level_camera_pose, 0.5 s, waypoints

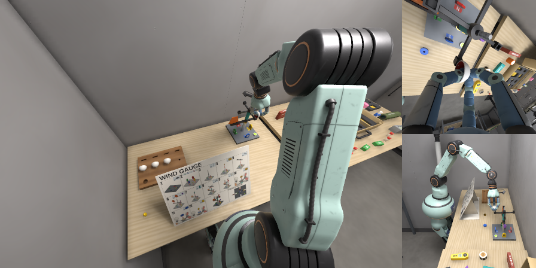R 335 519 567, 35 92 17, 90 -38 21, 1, tips 0 -11 146, 7 4 146, -6 4 147. Base. Camera 771, 0 78 62, 100 0 0
R584630392535592517590462521001t500500500i500500500m500500500 B500500500

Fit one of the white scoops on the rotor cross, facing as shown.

R584630392535592515590462522040t500481500i517510500m481511499
